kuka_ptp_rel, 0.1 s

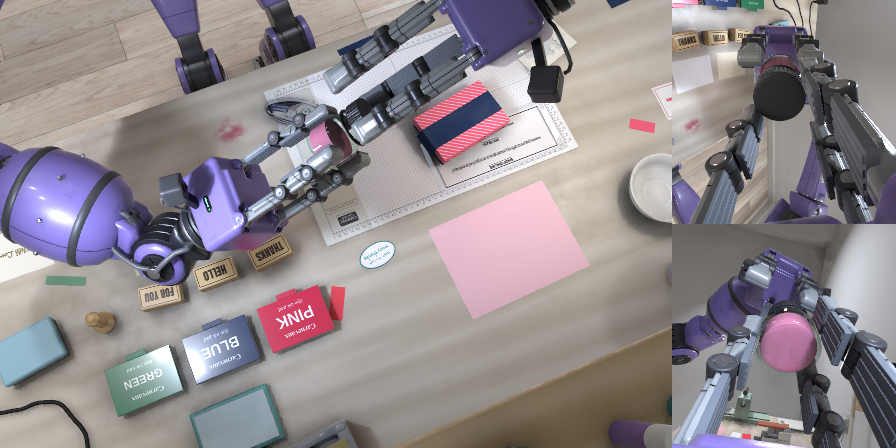R joints 106 69 -74 91 47 61 -130, 659 -3 1091, 0 82 57, 100 0 0, 38. L joints 117 70 -40 84 -51 80 64, 648 48 1129, 1 -83 -56, 24 -54 81, 37. Torso joints 247. Camera 880 -83 1651, -24 10 -97, 38 93 0

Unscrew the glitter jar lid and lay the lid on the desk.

R: GRIP(26.3)
L: PTP_REL {A1 1.39, A2 0.31, A3 -1.94, A4 -0.35, A5 0.78, A6 -0.48, A7 10.42}
L: GRIP(28.4)
